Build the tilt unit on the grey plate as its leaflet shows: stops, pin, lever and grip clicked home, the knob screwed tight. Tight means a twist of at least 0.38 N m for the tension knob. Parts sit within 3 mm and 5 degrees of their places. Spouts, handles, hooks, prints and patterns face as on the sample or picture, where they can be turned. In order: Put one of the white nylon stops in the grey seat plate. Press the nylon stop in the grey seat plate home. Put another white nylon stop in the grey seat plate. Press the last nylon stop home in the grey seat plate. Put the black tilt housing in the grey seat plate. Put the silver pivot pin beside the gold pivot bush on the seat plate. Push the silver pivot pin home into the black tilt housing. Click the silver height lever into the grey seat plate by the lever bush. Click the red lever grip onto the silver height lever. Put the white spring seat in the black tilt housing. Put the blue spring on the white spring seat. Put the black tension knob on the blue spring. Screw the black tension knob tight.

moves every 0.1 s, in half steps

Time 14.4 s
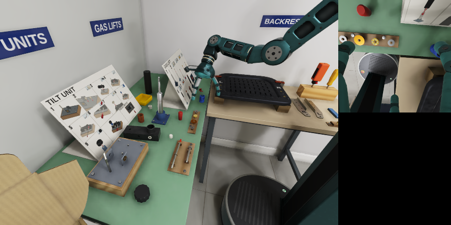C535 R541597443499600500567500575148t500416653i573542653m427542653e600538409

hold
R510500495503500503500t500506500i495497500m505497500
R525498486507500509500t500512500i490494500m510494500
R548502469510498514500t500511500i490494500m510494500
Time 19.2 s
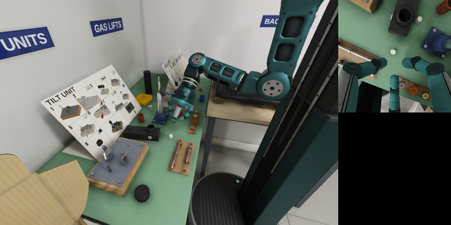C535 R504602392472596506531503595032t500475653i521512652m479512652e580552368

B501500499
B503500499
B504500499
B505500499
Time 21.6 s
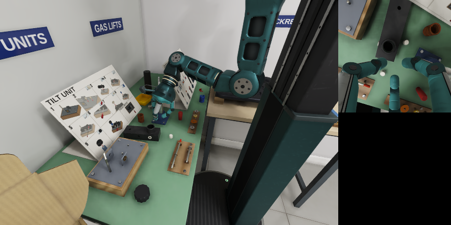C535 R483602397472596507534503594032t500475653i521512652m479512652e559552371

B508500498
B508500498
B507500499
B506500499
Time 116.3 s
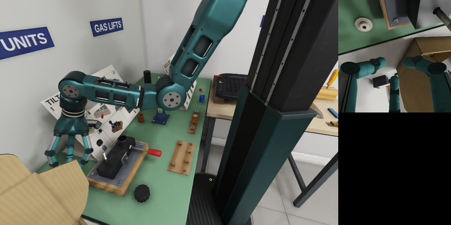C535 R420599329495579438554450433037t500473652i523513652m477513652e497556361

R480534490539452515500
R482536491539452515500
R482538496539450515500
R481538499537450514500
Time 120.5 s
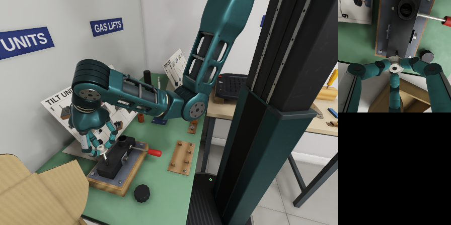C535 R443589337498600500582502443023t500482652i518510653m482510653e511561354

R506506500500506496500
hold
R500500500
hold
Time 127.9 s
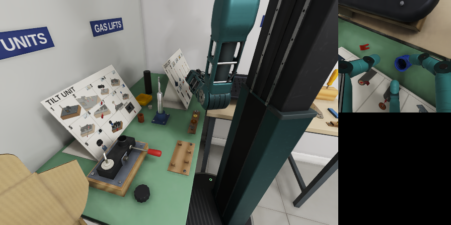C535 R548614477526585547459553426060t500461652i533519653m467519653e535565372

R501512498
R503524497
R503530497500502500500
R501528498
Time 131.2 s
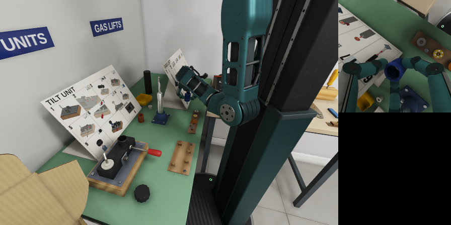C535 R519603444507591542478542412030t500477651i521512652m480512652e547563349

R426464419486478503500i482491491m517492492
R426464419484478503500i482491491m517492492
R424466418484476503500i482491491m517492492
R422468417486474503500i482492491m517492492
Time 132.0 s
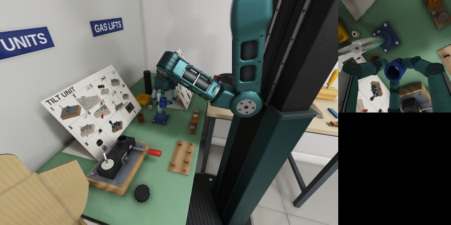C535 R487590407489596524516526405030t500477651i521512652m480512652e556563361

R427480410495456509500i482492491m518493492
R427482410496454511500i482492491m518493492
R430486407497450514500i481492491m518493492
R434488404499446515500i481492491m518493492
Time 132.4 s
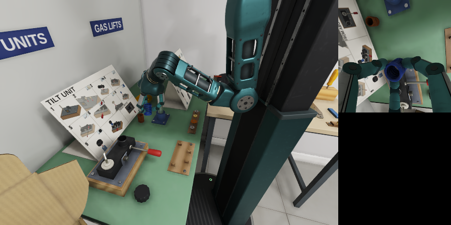C535 R472586387475595516547527416030t500477651i521512652m480512652e555564368

R434490402501442513500i481492491m518493492
R437492401503440514500i481492491m518493492
R438496398504440512500i481492491m518493492
R441498396507440509500t500508497i481492491m518494492
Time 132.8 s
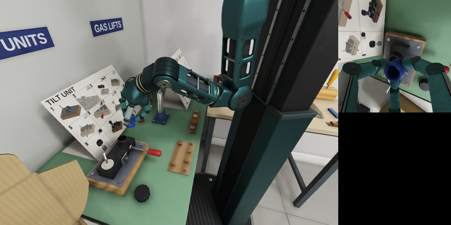C535 R459585365462592505576534444030t500477651i521512652m480512652e552564372

R441496396511438506500i481492491m518494492
R445498398513438505500i481492491m518494492
R449500408515442501500i481493491m518494492
R457502422517448500500i481493491m518494492
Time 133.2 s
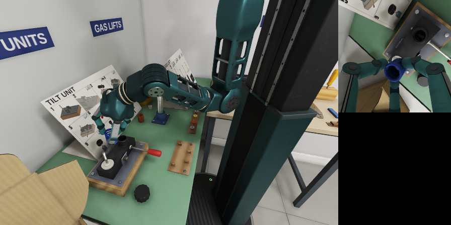C535 R448585344460592498591539486030t500477651i521512652m480512652e542565370

R469500441515458499500i481493491m518494492
R480500462511470498500i481493490m518494491
R490500481504482500500i481493490m519494491
R496500494i481493490m519494491
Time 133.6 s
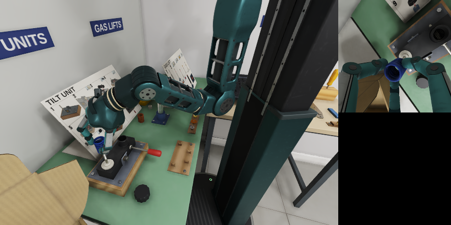C535 R444585337462592497592539506030t500477651i521512652m480512652e537566367

Ri481493491m518494492
Ri481493491m518494491
R500502500i481493491m519494491
R500516500501500503500i481493491m519494491
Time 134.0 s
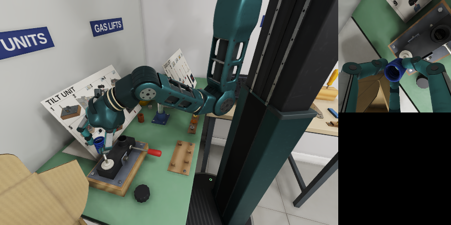C535 R444586337461592497592539506030t500477651i521512652m480512652e537566367

R498530499500500504500i481493491m518495492
R500538500i481493491m518495492
R500538500i481493491m519495491
R500536500i481493491m519495491
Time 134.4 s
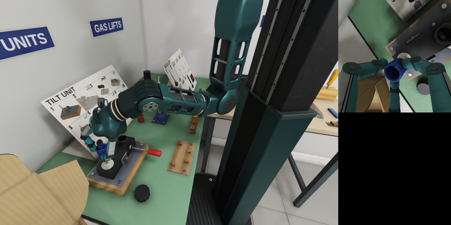C535 R444594337460591497591541506030t500477651i521512652m480512652e540566369

R500534500i481493491m519495491
R502530501t500507497i481493491m518495492
R502524501i481493491m518495492
R500516500i481493491m519495491
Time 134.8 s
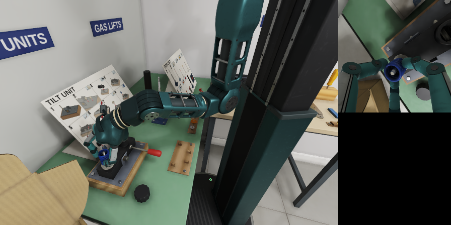C535 R444600337460591497591540506030t500477651i521512652m480512652e541565370

R500514500i481493491m519495491
R500514500i481493491m519495491
R500514500i481494491m519495492
Ri481494491m519495492
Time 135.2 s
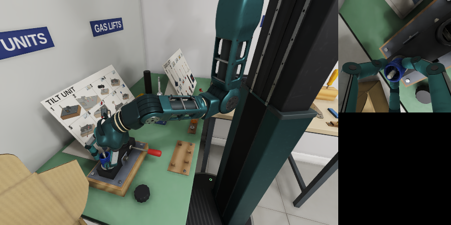C535 R444602337459591497591541506030t500477651i521512652m480512652e542565370

R500502500t500507498i481494491m518495492
Ri481494491m519495492
Ri481494492m519495492
Rt500505498i485495494m514496494
Rt500502499i495498498m505499498
Rt500499500i501500500m499500500
Rt500499500
Rt500498500i501501500m499501500
Rt500497500i502501500m498501500
Rt500494500i505503500m494503500
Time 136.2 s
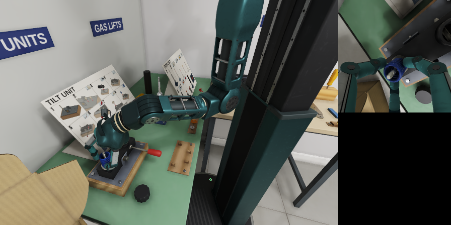C535 R444603337460591497591541506036t500474652i523513652m477513652e542565370

Rt500490500i509505500m490506500
Rm492505500
hold
Rt500497500
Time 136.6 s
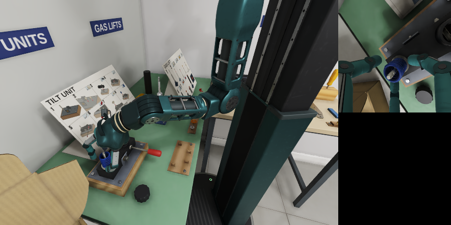C535 R444603337460591497591541506056t500464652i531518652m469518652e542565370

R500500500t500499501
Rt500499501
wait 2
R500476500
R503450499t500497500i503502500m497502500
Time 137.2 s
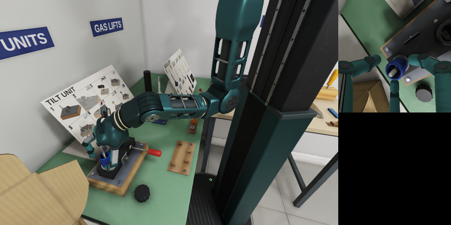C535 R444601337459591497591541506056t500463653i532518652m468518652e542565370

R518442492501496498500t500494500i505503500m495503500
R537456482501490496500
R558496466499482491500
R573538453497478486500
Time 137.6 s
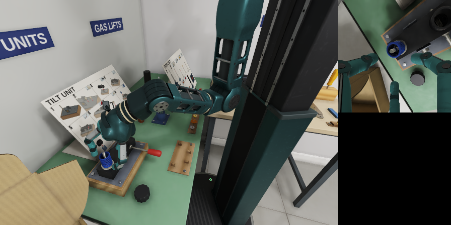C535 R454594331464593493592537515067t500458653i536521652m464521652e543565371

R577568454499476480500
R572580463502478477500
R562580472506482479500
R553576477507486481500
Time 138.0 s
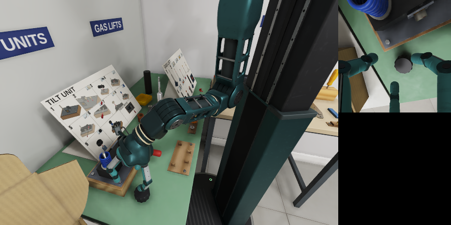C535 R469611324480598492593522530068t500458653i536521652m464521652e547564376

R538564484508490484500
R522550491507494488500
R508526495
R503508499501498498500
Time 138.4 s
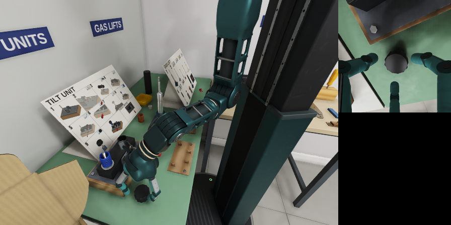C535 R473620322487599495593514534068t500458653i536521652m464521652e546565376

hold
hold
R499512502
R499524502498500499500
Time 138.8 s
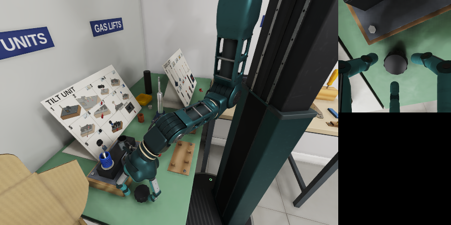C535 R473622322487599495593514535068t500458653i536521652m464521652e546565376

R500528500
R500526500t500503500i498499500m502499500
R498518499t500505500i496498500m504498500
R498510499t500505500
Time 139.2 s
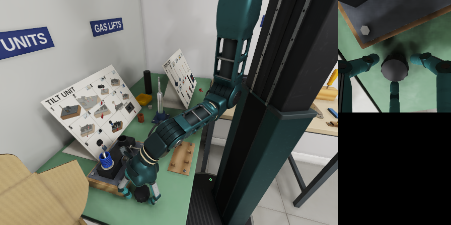C535 R473626322487599495593514535064t500460653i535520652m465520652e546565376

R500504500t500505500i496498500m504498500
Rt500505500i496498500m504498500
Rt500505500i496498500m504498500
Rt500505500i496498500m504498500
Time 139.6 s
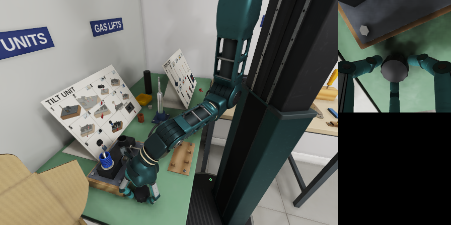C535 R473627322487599495593514534052t500467653i530517652m470517652e546565376

Rt500505500i496498500m504498500
R500502500t500505500i496498500m504498500
Rt500501500i499500500m501500500
Rt500513495i485491494m516491494
Rt500525488i470483484m530483484
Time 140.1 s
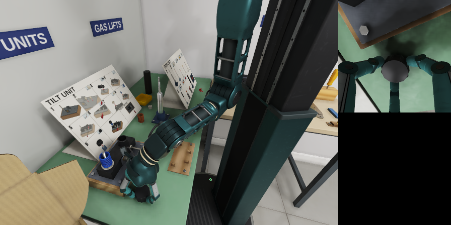C535 R473627322487599495593514534045t500471652i527516652m473516652e546565376

Rt500533482i461478474m539478474
Ri463479476
Rt500531484m537479476
R500498500
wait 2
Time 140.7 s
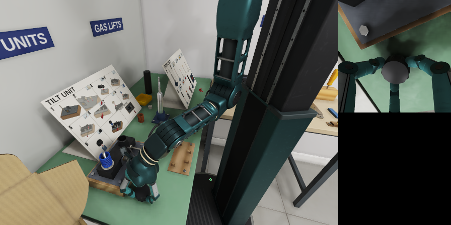C535 R473627322487599495593514534042t500472651i526515651m474515651e546565376

R499476502499502502500
R497450503497502503500
R488426510493506506500
R474412518492510510500
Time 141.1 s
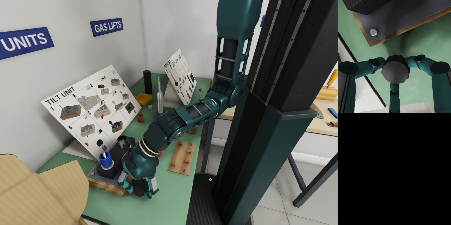C535 R472617323484598492593517532042t500472651i526515651m474515651e547564377

R460406526494514511500
R449406528496516509500
R440406529499518504500
R437414530502518501500
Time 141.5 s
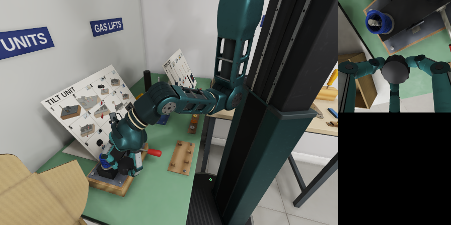C535 R462597329478597491595524520042t500472651i526515651m474515651e544565372

R430434533504518495500
R427458534506518489500
R436486529507514488500
R454506521507510488500
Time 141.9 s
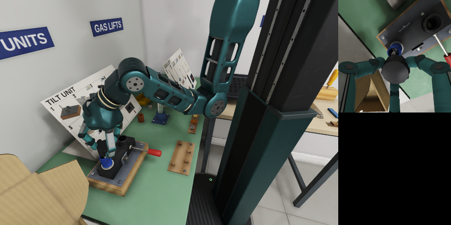C535 R447587336483598497598517509042t500472651i526515651m474515651e527565363

R477508510503506493500
R494502504
hold
hold
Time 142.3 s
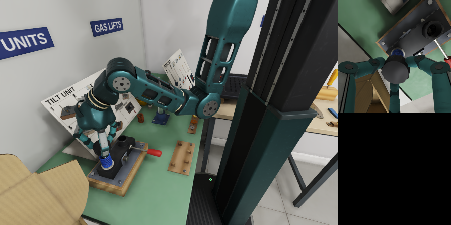C535 R444588338486599498599514506042t500472651i526515651m474515651e524565362

hold
hold
R499502497
hold
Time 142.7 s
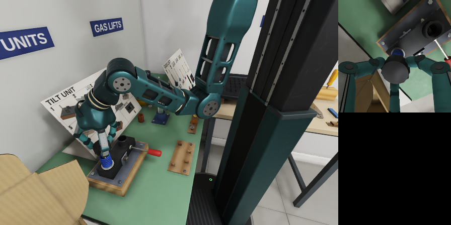C535 R444589337486599498599514507042t500472651i526515651m474515651e524565362

hold
hold
R498504499
R496510499499500502500
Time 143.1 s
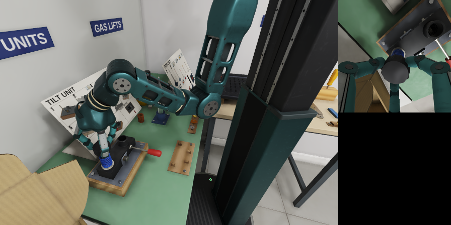C535 R444589337486599498599514507042t500472651i526515651m474515651e524565362

R498512499
R500510500
R500508500
R500508500
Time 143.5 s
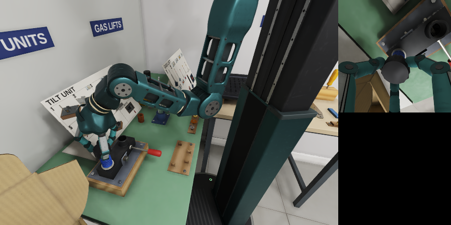C535 R444592337485599498599515507042t500472651i526515651m474515651e525565362

R500508500
R500506500
R500504500
hold
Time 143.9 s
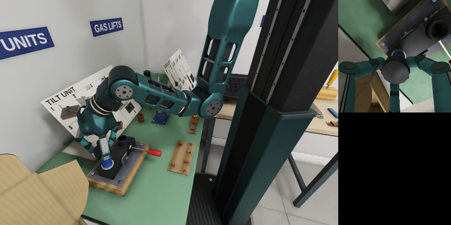C535 R444593337485599498599515507042t500472651i526515651m474515651e526565362

hold
R500500500500538500500
R500500500500576500500t500523489i471484484m529483484
R500500500503590499500t500508497i489494496m511494496
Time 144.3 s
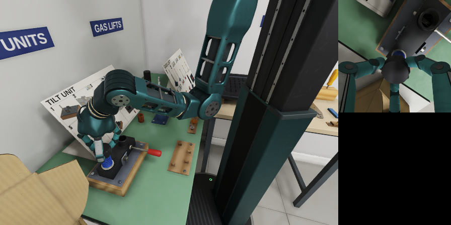C535 R444593337485599503595516472042t500472651i526515651m474515651e524565360

R500500500503590499500t500499500i500500501m500500501
R500500500500578500500t500499500i501501500m499500500
R498500499498562499500t500499500i501501500m499501500
R497500501494542493500t500499499i501501499m499501499
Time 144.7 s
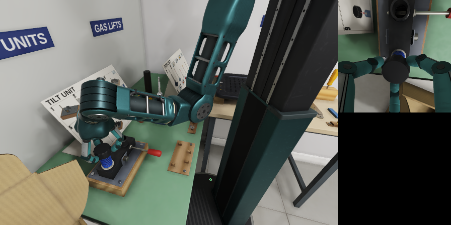C535 R444593337489599509567514427048t500469652i529516652m471517652e515562353

R498500499490528488500t500494500i504502500m496502500
R500498500487522484500t500486500i511506500m489506500
R504496501486520486500t500485501i512507501m489507501
R531496509t500490501i508505501m492505501
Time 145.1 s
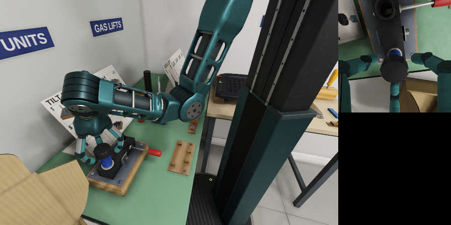C535 R445592337499600501555501417072t500455652i538522652m462522652e509560352

R552494515497504497500
R542494514
hold
R502500501
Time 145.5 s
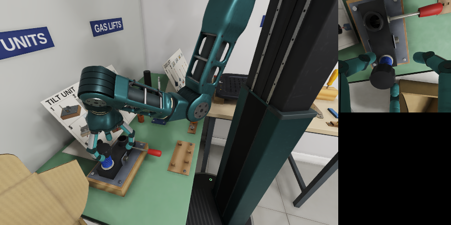C535 R452591340500600500555500416077t500453652i540523653m459523653e514562354

hold
R495502502500498500500
R479500511500496500500
R462500522500494500500
